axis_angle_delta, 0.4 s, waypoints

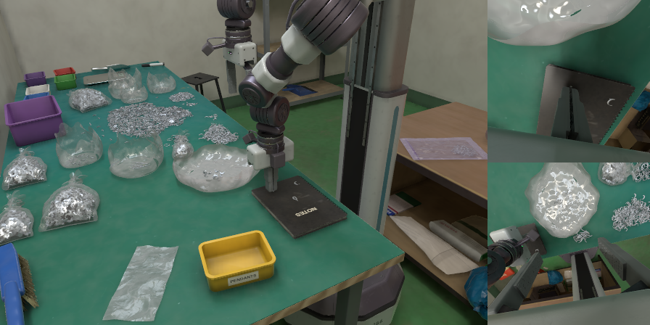R 377 12 979, 0 0 -100, 0 -100 0, 104. L 385 180 764, 0 0 -100, -100 0 0, 2. Camera 781 885 1303, -36 -79 -49, -90 44 -5

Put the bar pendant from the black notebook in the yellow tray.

right position: 0.0 0.0 0.0; rotation: 0.65 -0.75 -0.09 0.1
left position: 0.0 0.1 2.5; rotation: 0.20 0.88 -0.44 0.1; gripper: 0.0
